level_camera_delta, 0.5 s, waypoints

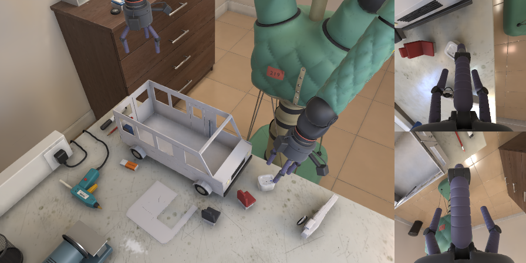R -198 597 927, 0 100 0, -83 0 56, 102. L 209 798 564, -31 95 -5, 35 16 93, 61. Camera 874, -3 74 67, 100 4 0

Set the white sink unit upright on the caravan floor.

R500500500500500500501 L484548497500498500500
